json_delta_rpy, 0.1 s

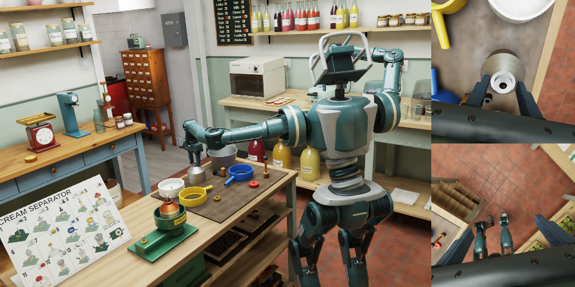R 476 -203 397, 0 0 -100, 0 -100 0, 110. L 406 613 111, 1 0 -100, 85 52 1, 48. Base. Camera -1378 735 870, 93 -13 -35, -17 -98 -10

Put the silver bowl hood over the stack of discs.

{"left": {"position": {"x": 0.3, "y": -0.3, "z": -0.2}, "grip": 0.20}}
